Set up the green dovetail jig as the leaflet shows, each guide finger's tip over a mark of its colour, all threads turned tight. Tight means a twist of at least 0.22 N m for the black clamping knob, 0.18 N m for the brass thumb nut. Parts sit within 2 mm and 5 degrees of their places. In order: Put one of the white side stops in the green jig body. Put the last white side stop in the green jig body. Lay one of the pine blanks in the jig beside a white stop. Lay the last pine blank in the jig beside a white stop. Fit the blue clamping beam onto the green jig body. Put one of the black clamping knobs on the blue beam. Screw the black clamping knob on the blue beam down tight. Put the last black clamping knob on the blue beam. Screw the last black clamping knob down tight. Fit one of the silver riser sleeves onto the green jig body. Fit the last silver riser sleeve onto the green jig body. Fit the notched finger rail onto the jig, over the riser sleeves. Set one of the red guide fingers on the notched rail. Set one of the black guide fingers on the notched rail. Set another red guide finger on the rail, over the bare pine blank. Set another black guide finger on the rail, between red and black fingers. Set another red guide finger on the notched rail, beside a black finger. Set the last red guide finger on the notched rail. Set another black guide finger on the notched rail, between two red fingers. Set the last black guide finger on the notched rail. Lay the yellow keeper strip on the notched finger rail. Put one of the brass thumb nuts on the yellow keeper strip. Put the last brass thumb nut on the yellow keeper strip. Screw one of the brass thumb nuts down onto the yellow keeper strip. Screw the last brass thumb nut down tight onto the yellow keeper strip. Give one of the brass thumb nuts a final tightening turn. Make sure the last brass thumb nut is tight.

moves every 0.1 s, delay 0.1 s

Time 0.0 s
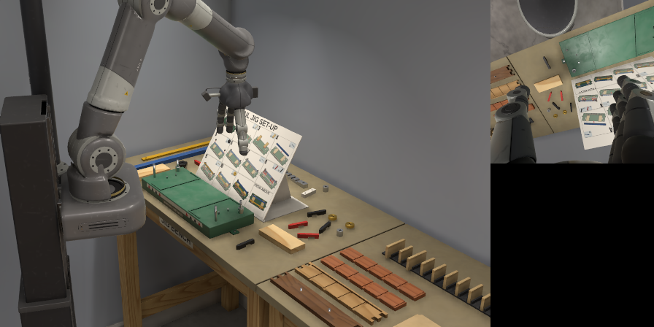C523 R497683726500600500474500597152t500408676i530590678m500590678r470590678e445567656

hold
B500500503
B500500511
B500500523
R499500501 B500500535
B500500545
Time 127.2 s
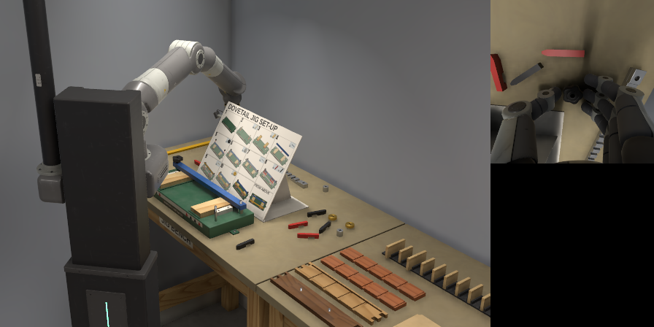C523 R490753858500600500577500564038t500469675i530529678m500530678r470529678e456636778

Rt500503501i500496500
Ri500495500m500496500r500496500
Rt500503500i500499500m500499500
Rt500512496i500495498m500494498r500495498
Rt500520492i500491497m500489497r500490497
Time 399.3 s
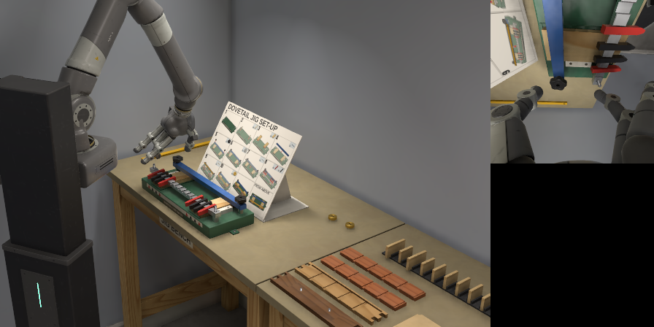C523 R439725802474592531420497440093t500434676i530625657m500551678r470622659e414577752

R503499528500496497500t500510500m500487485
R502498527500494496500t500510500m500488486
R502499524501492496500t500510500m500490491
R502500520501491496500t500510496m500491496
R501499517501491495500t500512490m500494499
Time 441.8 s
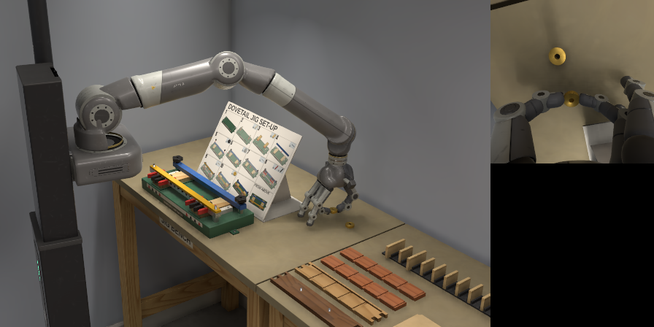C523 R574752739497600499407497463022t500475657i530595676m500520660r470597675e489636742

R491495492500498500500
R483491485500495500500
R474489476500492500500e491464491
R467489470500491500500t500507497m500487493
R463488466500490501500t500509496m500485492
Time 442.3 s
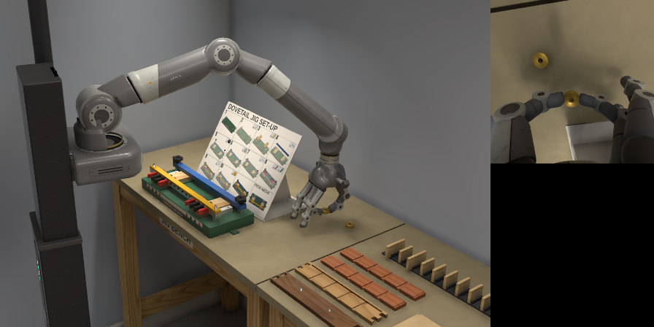C523 R565748730498600499411498455022t500475657i530595676m500520660r470595676e486626741

R461488467500489501500t500510495m500482490
R459488470499489501500t500512495m500480489
R457488474499489501500t500513494m500478488
R454488479500489501500t500515493m500476486
R452488484500489501500
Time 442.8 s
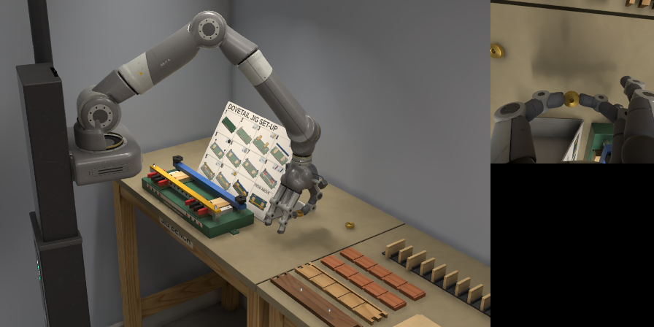C523 R543742713498600498422498437021t500475657i530595676m500520660r470595676e477604733

R451488487499488501500e476468487
R451487490499488501500
R450487495500488501500
R449488500500489502500
R450489506499490502500
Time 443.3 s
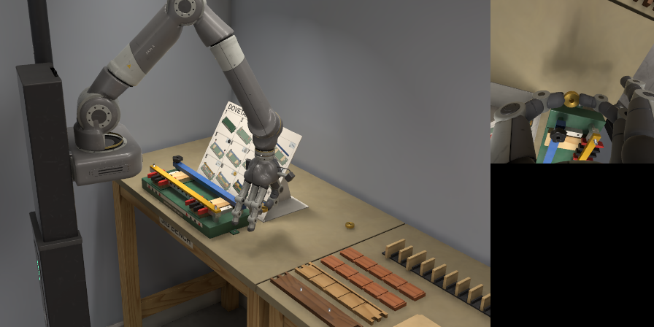C523 R515735708499600498439497421021t500476657i530595676m500520659r470595676e463586725

R451489511499490501500
R454490512500490501500
R458492511500491502500
R465495510500492502500t500513494m500478488
R472499508500494501500m500477487
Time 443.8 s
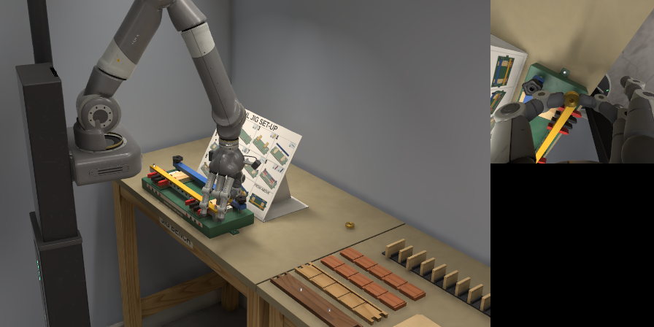C523 R489729713498600496455496411021t500476657i530595676m500520660r470595676e446574725

R481503506500496501500i500499501m500478488r500499501
R489506503t500510496i500497501m500483491r500497502
R496508501t500506498i500496502m500488495r500496502
R499508500500500501500i500498501m500489495r500498501
R500505500i500501500r500501499
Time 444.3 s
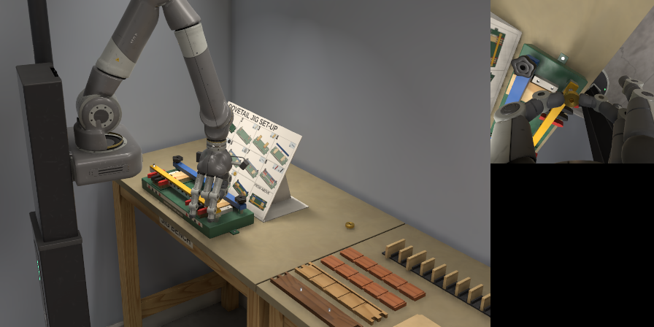C523 R481732715498600496460496408022t500475657i530592678m500520660r470592678e444572726

Ri500502499
hold
hold
R500501500
R500502500
R500503500
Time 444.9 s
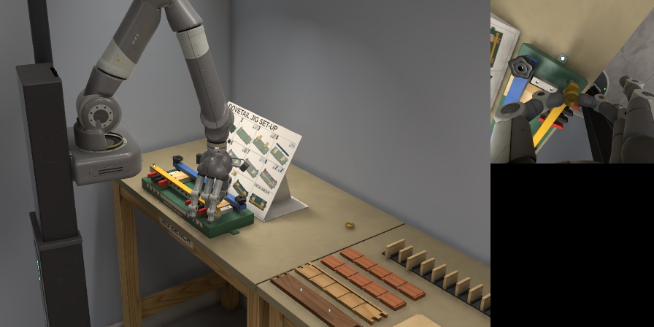C523 R481733715497600496460495408022t500475658i530594677m500520660r470593677e445573726

R500504500
R500505500
R500506500
hold
hold
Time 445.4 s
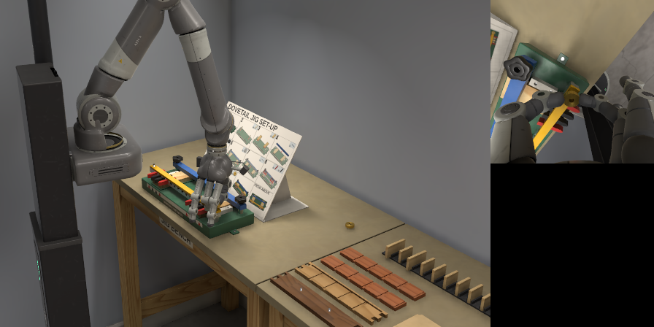C523 R481736715497600496460495408022t500475657i530594677m500520660r470593677e448575726

Rt500508497i500501499m500486493r500501500
Rt500506497i500501500m500488494
R500500499500501500500t500509496m500485492r500501500
R500500499500506500500t500510495m500482490
R500500499500514500500t500512495m500480489
R500500499500522500500t500514493m500478487
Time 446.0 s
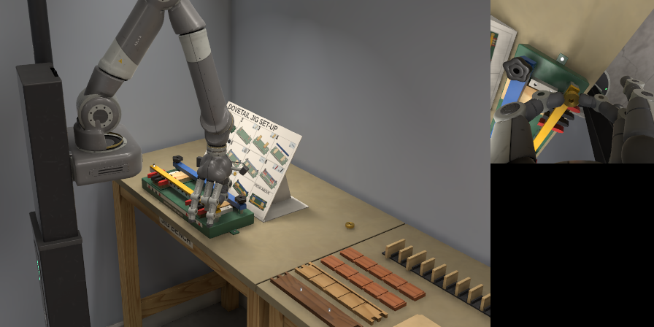C523 R481736715497600496457496410022t500475657i530595677m500520660r470595676e448575726

R500500499500528500500t500515493m500476486
R500500499500533500500e502501504
R499500500500535500500
R499500500500529500500
R499500500500522500500
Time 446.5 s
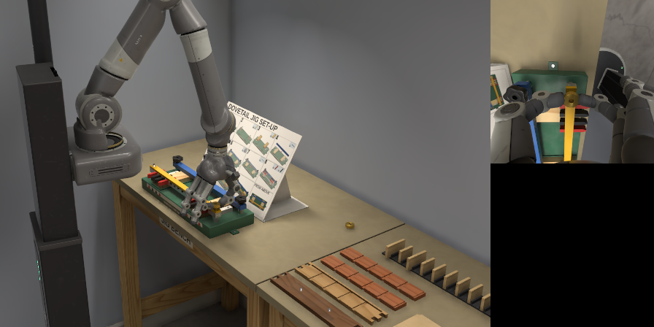C523 R481736715496600498416496446021t500475657i530595677m500519660r470595676e449575729

R500500500500512500500
hold
Rt500513494i500499500m500478488r500499500
Rt500510496i500498501m500483491r500497501
Rt500506498m500489495
Rt500502499i500501500m500496498r500501500
Rt500499500m500499500
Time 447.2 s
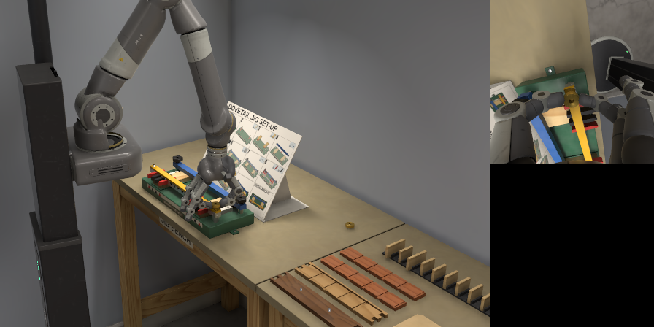C523 R481736715496600499407496465022t500475657i530593677m500521660r470593677e449576731

Rt500498500m500501500
Rt500497500m500502500
Rt500496500m500503499
Rt500493500i500514492m500508499r500515492
Rt500496501i500521487m500507500r500517491
Rt500499500i500520487m500504500r500517490
Ri500516489r500515489
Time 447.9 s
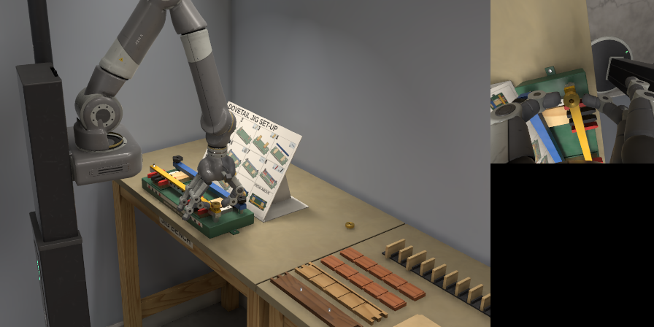C523 R481736715496600499407496464037t500468657i530606671m500528660r470606671e449576731

R500499500t500501500i500511492r500512490
R500493500r500510492
R499487500i500503497
R499483499
R500484500
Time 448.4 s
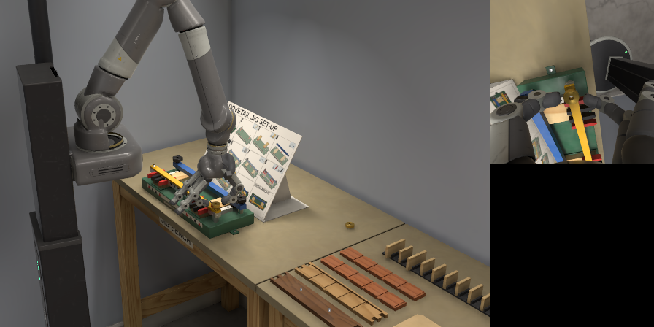C523 R481733715496600499407496464037t500469657i530623658m500529660r470624657e446574731

R501491500i500504497
hold
Ri500502498
R500500500
B500500499
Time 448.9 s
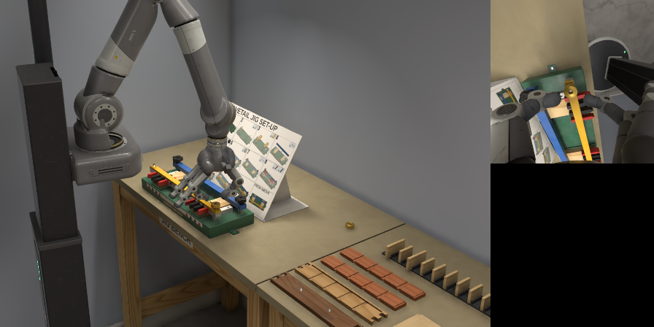C523 R481729715496600499407496464037t500469658i530625657m500529660r470625657e441572731

B501500490
B503500473
R501500499 B505500456
B507500445
R500500499 B508500439
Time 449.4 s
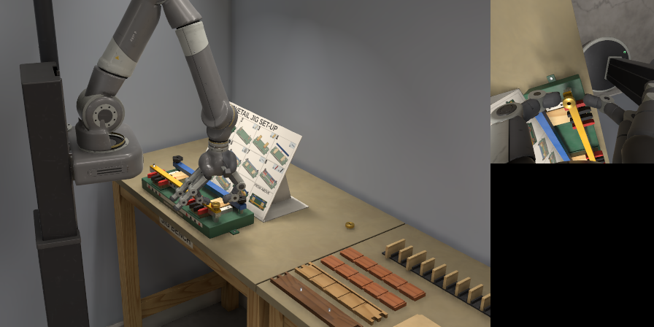C523 R483729706496600499404496474037t500469658i530624657m500529660r470625657e444572727

B507500440
B506500448
B504500462
B502500479
hold
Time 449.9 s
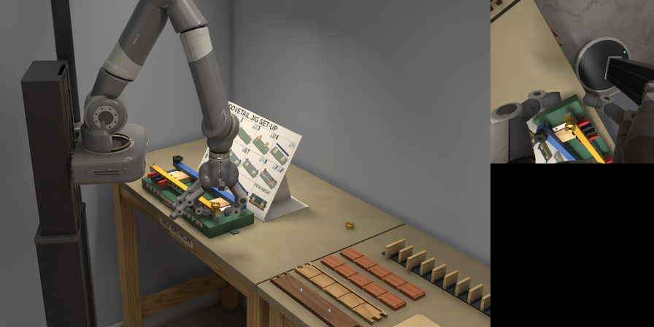C523 R484729688495600501400495492037t500469658i530624657m500529660r470625657e450572716

R500499501
hold
R500500500
hold
hold
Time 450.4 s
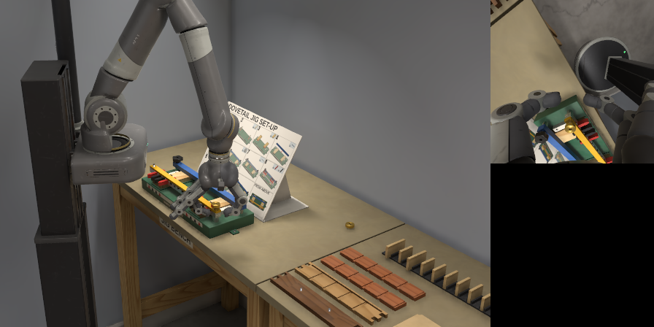C523 R484729688496600501400496493037t500469658i530624657m500529660r470625657e450572715

R510500504500499500500t500499500
R522500508500498500500
R533504512500497500500
R539508514500497500500
R543509515500497500500
